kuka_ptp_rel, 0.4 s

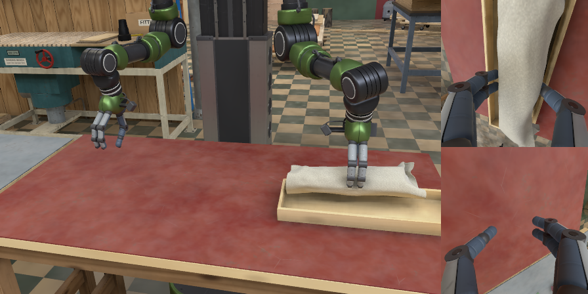R joints 11 -20 112 0 -112 -1, 340 -268 102, 34 -6 -94, 92 -16 35, 59, tips 0 -39 146, 12 38 146, -12 37 147. L joints 32 -2 93 -12 -112 -31, 386 415 83, 28 1 -96, -96 -5 -28, 55, tips 0 39 145, 12 -33 147, -12 -32 147. Torso joints 805. Base. Camera 1288 367 559, -87 -27 -41, -28 96 -5

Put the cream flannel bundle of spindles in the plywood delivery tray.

R: PTP_REL {A1 0.03, A2 -0.07, A3 0.07, A4 0.00, A5 0.02, A6 -0.03}
R: GRIP(59.9)
L: PTP_REL {A1 1.24, A2 3.92, A3 -5.22, A4 -1.80, A5 0.32, A6 -2.54}
L: GRIP(39.8)
